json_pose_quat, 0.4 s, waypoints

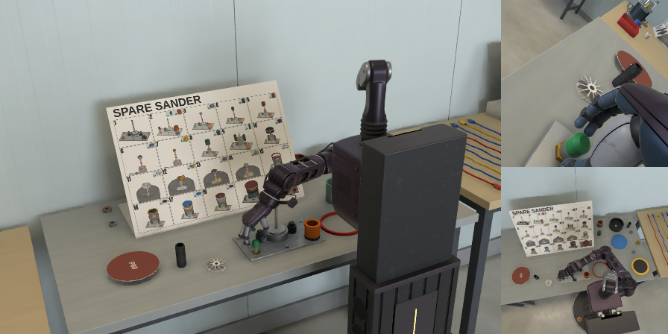R 252 245 46, -6 1 -100, 1 100 1, 32, tips 13 17 104, 20 62 105, 5 62 105, -8 34 54, -19 33 48. Base. Camera -1074 844 952, 83 -37 -42, -42 -91 -4
{"arm": {"position": [0.252, 0.245, 0.046], "rotation": [0.028, -0.005, -1.000, -0.006], "gripper": 0.032, "thumb": [0.013, 0.017, 0.104], "index": [0.020, 0.062, 0.105], "middle": [0.005, 0.062, 0.105], "ring": [-0.008, 0.034, 0.054], "little": [-0.019, 0.033, 0.048]}, "base": [0.000, 0.000, 0.000]}

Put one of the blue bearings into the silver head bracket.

{"arm": {"position": [0.256, 0.236, 0.164], "gripper": 0.033, "ring": [-0.008, 0.034, 0.056], "little": [-0.018, 0.034, 0.049]}}
